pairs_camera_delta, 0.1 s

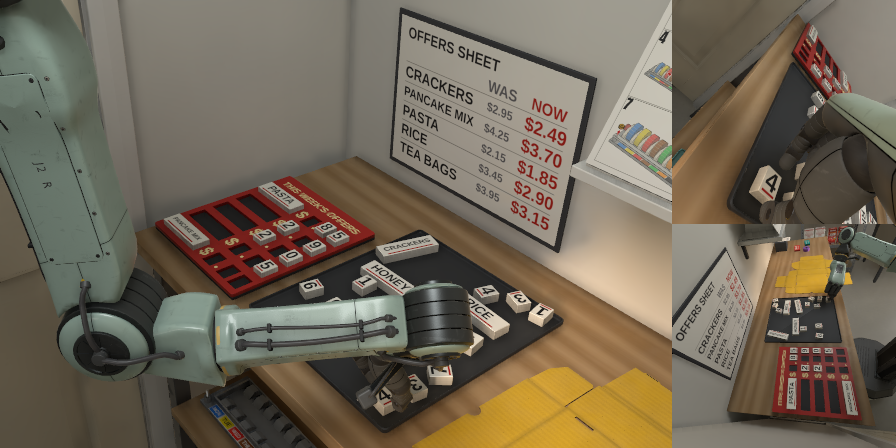R 66 220 1023, 19 73 66, -56 -47 68, 24, tips 19 26 148, 20 86 150, 8 52 89, -13 48 79. Camera 775, 2 -85 -53

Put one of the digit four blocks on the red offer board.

position x=-2 y=+9 z=+11 rotation rx=+0.0 ry=+0.1 rz=-0.1 grip=-1 thumb thumb_x=+0 thumb_y=+1 thumb_z=+0 index index_x=-1 index_y=+0 index_z=+0 middle middle_x=+0 middle_y=+0 middle_z=+0 ring ring_x=+0 ring_y=+0 ring_z=+0
